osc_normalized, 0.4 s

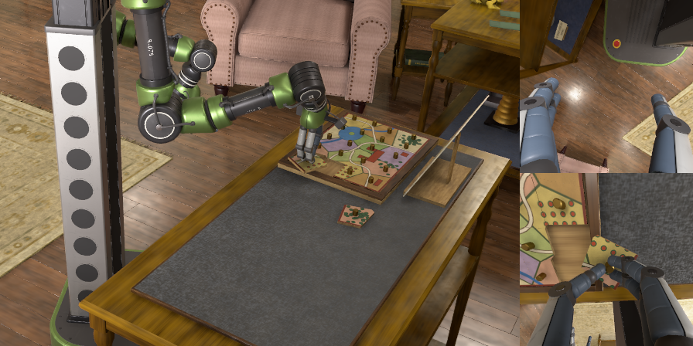R 464 -132 876, -1 0 -100, -44 -90 1, 3, tips 0 -9 145, 12 11 147, -12 11 146. L 128 221 739, 16 0 -99, -99 0 -16, 126, tips 0 75 145, 12 -74 147, -12 -74 147. Base. Camera 345 -1796 1826, 0 85 -52, 100 4 6

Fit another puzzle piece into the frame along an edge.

[0.220, 0.197, -0.104, 0.012, -0.006, 0.534, 0.99, 0.000, 0.000, 0.000, 0.000, 0.000, 0.000, 0.000, 0.000, 0.000, 0.002, 0.001, -0.001, 0.000, 0.000, 0.000, -1.00, 0.000, 0.000, 0.000, 0.000, 0.000, 0.000, 0.000, 0.000, 0.000, 0.000, 0.000, 0.000]
